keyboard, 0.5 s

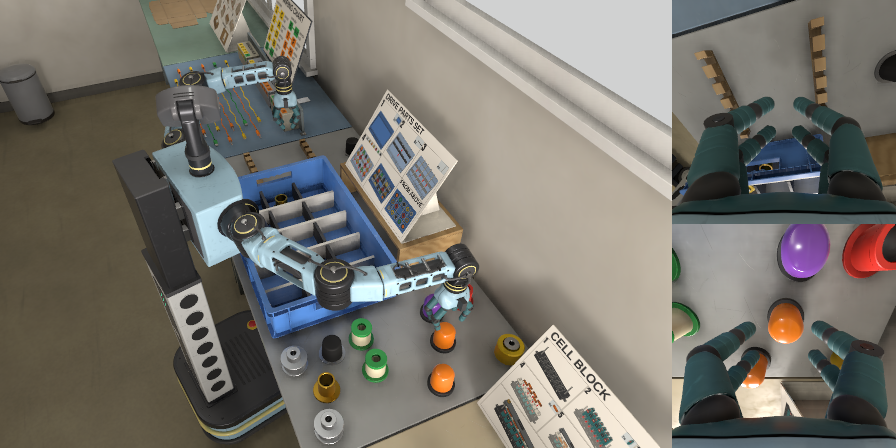R 281 1124 802, -1 100 1, 92 1 38, 57, tips 18 -37 131, 19 36 131, -19 37 131, -19 -37 131. L -198 1051 1639, 0 100 0, 99 0 16, 19, tips 19 17 131, 19 -18 131, -19 -17 131, -19 18 131. Base. Camera 1241, -1 69 72, 100 1 0

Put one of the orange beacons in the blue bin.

R> d2 f12 s4
